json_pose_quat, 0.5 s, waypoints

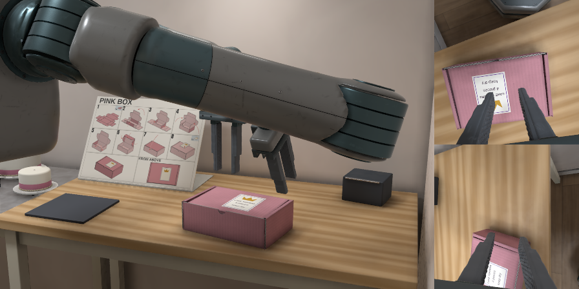R 579 -277 180, 46 9 -88, -87 -16 -47, 40. L 603 -80 171, 1 0 -100, -18 98 0, 40. Base. Camera -368 -933 529, 72 66 -23, 67 -74 0
{"right": {"position": [0.579, -0.277, 0.180], "rotation": [0.185, -0.746, 0.620, -0.154], "gripper": 0.040}, "left": {"position": [0.603, -0.080, 0.171], "rotation": [0.006, -0.091, 0.996, 0.000], "gripper": 0.040}, "base": [0.000, 0.000, 0.000]}

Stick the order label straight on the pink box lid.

{"right": {"position": [0.579, -0.276, 0.180]}, "left": {"position": [0.599, -0.007, 0.218], "rotation": [0.003, -0.090, 0.996, 0.002]}}
